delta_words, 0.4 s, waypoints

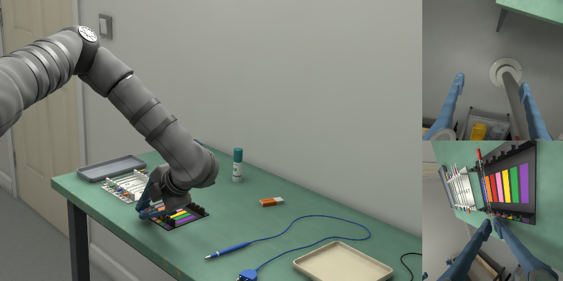R -139 616 1188, -48 70 54, 47 72 -52, 4. L -577 409 1223, 0 100 0, 72 0 -70, 124. Camera 645, 1 34 94, 100 -3 0

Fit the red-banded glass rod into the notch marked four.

R left 38 up 36 away 33 ccw 1 close 1 L right 0
